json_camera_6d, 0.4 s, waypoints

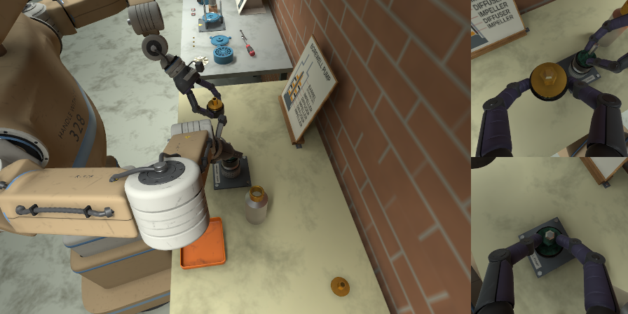R -20 -17 818, 27 4 96, 91 30 -27, 19, tips 0 -19 146, 0 17 146. L -66 -153 844, 65 63 43, -34 75 -57, 46, tips 0 31 145, 0 -32 146. Base. Camera 1443, -3 -61 -79
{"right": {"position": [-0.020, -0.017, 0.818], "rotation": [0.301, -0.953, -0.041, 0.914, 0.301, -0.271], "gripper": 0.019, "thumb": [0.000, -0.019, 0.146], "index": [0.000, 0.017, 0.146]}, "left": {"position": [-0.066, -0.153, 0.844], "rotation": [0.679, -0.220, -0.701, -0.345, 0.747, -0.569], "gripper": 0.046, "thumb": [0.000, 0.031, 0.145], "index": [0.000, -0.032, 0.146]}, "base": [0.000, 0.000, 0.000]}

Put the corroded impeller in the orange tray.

{"right": {"position": [-0.020, -0.017, 0.818], "rotation": [0.301, -0.953, -0.041, 0.914, 0.301, -0.271], "gripper": 0.000, "thumb": [0.000, 0.008, 0.133], "index": [0.000, -0.021, 0.125]}, "left": {"position": [-0.067, -0.153, 0.843], "rotation": [0.679, -0.221, -0.701, -0.345, 0.747, -0.569], "gripper": 0.032, "thumb": [0.000, -0.004, 0.131], "index": [0.000, 0.018, 0.121]}, "base": [0.000, 0.000, 0.001]}
